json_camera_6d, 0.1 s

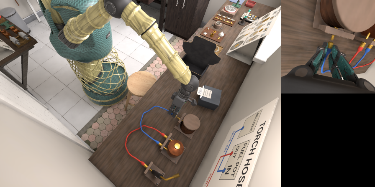R 194 113 892, -21 70 68, -59 47 -66, 15. Base. Camera 889, -2 -51 -86
{"arm": {"position": [0.194, 0.113, 0.892], "rotation": [0.783, 0.537, -0.315, -0.586, 0.465, -0.664], "gripper": 0.015}, "base": [0.000, 0.000, 0.000]}

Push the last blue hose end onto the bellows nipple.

{"arm": {"position": [0.196, 0.113, 0.890], "rotation": [0.783, 0.536, -0.315, -0.585, 0.465, -0.664], "gripper": 0.000}, "base": [0.000, 0.000, 0.000]}
